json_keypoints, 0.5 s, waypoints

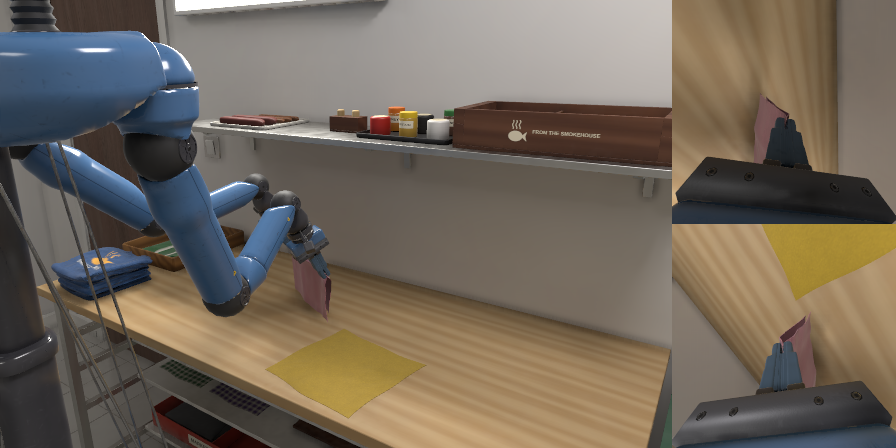R 610 -173 158, 38 -24 -90, -76 48 -45, 2. L 737 29 156, 38 -24 -89, 75 -49 45, 2. Base. Camera -516 -936 724, 80 51 -30, 53 -85 -2
{"right": {"points": [564.4, -145.0, 265.8, 618.2, -178.7, 163.4, 601.2, -168.0, 153.4]}, "left": {"points": [692.1, 57.8, 263.6, 745.7, 23.2, 161.3, 729.0, 34.2, 151.3]}, "base": [0.0, 0.0, 0.000]}

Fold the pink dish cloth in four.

{"right": {"points": [510.7, -111.3, 244.6, 573.8, -150.7, 149.8, 558.6, -141.1, 138.1]}, "left": {"points": [639.1, 92.8, 241.8, 701.8, 51.9, 147.5, 687.3, 61.5, 136.0]}, "base": [0.1, -0.7, 0.000]}
